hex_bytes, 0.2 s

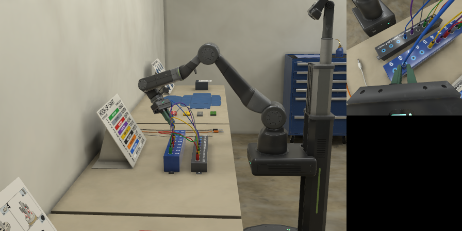R -22 551 2012, 51 78 -37, -59 0 -81, 12. Base. Camera 1487, -1 25 97, 100 2 0

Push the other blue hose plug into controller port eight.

86A7FF8A98068097FBFED800800800
